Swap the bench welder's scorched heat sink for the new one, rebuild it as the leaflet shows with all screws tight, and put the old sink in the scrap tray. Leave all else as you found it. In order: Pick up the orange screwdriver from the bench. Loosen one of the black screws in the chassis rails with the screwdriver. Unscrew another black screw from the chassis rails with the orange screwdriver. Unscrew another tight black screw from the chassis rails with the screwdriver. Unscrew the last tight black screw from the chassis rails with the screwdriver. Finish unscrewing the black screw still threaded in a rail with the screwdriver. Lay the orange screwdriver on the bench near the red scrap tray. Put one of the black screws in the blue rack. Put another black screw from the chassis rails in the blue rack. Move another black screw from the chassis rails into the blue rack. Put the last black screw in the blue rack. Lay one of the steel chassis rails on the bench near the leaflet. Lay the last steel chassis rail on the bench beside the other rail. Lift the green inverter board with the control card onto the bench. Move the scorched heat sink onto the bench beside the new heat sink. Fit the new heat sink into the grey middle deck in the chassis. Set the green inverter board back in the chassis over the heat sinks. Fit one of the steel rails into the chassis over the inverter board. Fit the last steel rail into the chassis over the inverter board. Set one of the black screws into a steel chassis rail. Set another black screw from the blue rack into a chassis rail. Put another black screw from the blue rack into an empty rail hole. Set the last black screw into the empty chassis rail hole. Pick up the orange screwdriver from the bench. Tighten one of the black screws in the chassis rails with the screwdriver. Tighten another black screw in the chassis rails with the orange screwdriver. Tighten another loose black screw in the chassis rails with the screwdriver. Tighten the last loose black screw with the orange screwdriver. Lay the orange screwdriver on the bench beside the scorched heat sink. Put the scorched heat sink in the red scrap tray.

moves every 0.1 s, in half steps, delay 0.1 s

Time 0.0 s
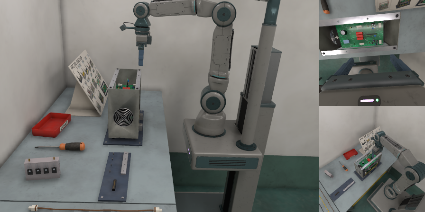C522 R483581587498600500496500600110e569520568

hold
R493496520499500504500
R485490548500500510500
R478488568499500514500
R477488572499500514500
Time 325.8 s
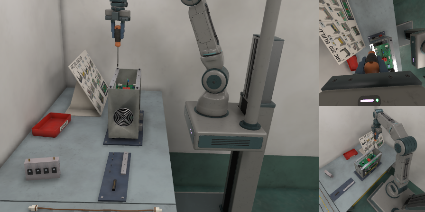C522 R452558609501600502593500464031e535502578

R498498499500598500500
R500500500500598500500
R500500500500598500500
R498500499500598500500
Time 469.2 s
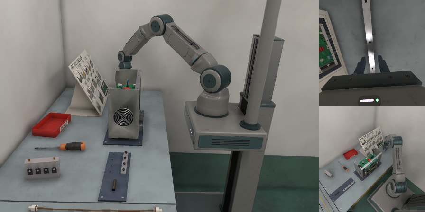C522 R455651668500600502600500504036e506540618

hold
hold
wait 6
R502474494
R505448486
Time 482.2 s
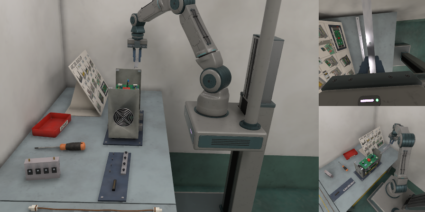C522 R473603668500600502600500504018e526514605

R501566506
R498566499
R497564500
R496566502
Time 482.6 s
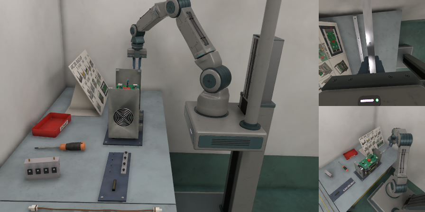C522 R472618669500600502600500504018e522518608

R499568502
R501566498
R502564497
R501562498
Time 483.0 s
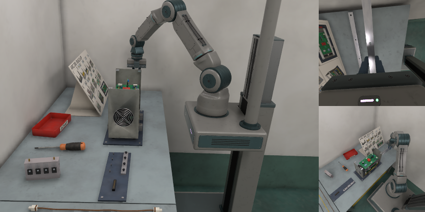C522 R473633669500600502600500504018e517524612

R499562502
R500564500
R502564497
R504550498
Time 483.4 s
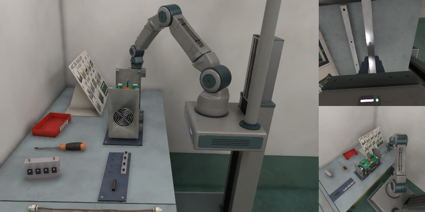C522 R473647668500600502600500504018e513530616

R502534501
R500524500
R498522499
R500524500
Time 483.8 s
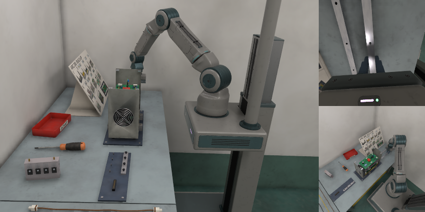C522 R473654668500600502600500504018e511534618

R500522500
R500514500
R500508500
hold
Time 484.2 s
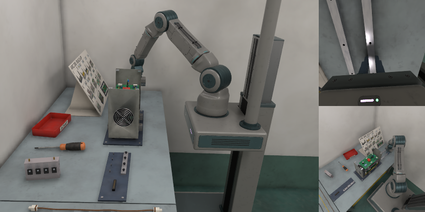C522 R473657668500600502600500504018e510536619

R499502502
R499502502
R500504500
hold
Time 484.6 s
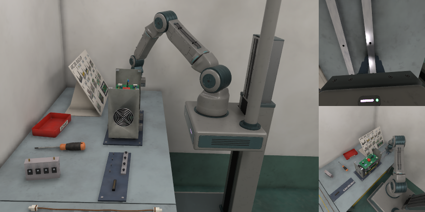C522 R473658669500600502600500504018e510537620

hold
hold
R498500499500500500518
hold
hold
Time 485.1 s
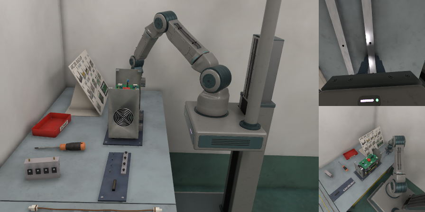C522 R472658668500600502600500504036e510537620

hold
R500494500500500500493
R502486501
R502482501500500500495
R502480501
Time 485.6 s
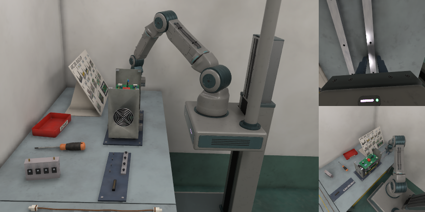C522 R472656669500600502600500504024e510535619

R502478501500500500512e513486499
R500476500
R500480500
hold
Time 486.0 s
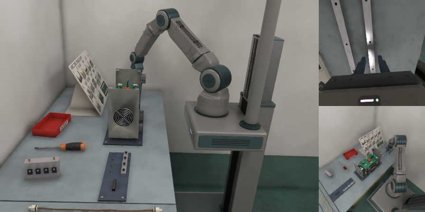C522 R473652669500600502600500504036e513533618

hold
hold
hold
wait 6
R499474492
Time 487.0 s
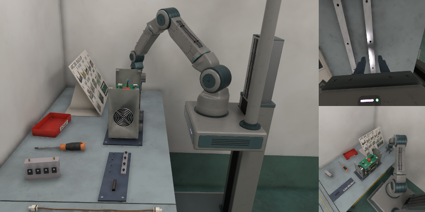C522 R472651669500600502600500504036e513533618

R496446485
R494436481
R493440482
R495442484
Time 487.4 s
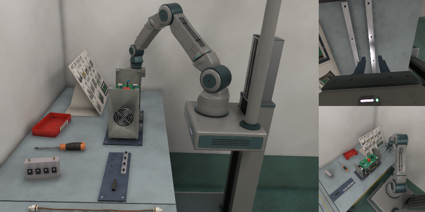C522 R471639665500600502600500504036e516525613

R499440482498500499505
R500436473
R497434463
R496432458
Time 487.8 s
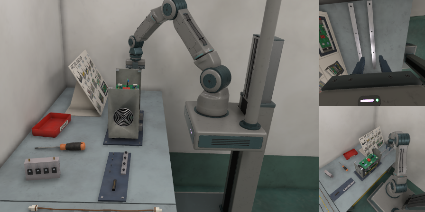C522 R471625659500600502600500504041e520518605

R496430458
R491432461
R490434463500500500503
R494434461
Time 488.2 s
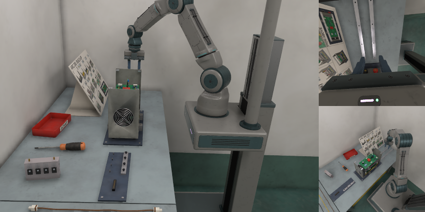C522 R469610651500600502600500504045e525511597

R498432459
R498432459
R495436456
R493450445
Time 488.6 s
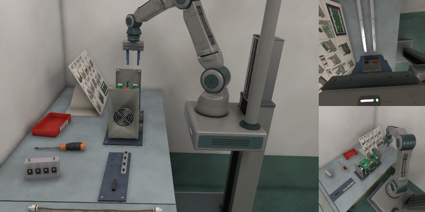C522 R469596641500600502600500504044e532505589

R494466434500500500506
R494474431
R495476432498500499497
R495478432
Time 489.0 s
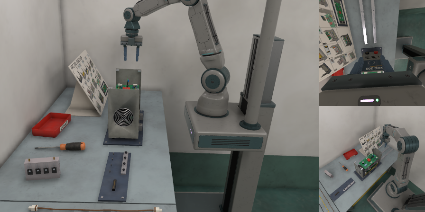C522 R467588625500600502600500504047e537502582

R496482430
R498492429
R500502428
R500506428
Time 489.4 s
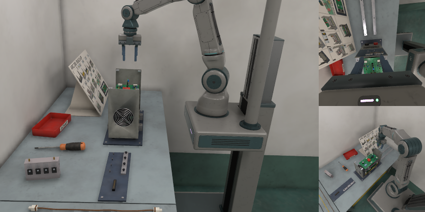C522 R467587611500600502600500504047e542499577

R500506428500500500500
R502506430
R502508430
R502510430
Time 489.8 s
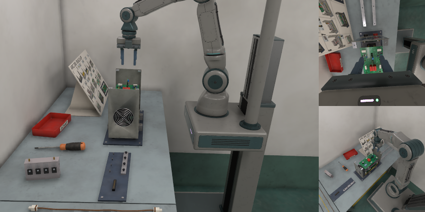C522 R467589594500600502600500504047e546498573

R502510430
R500510426
R499510427
R499518450
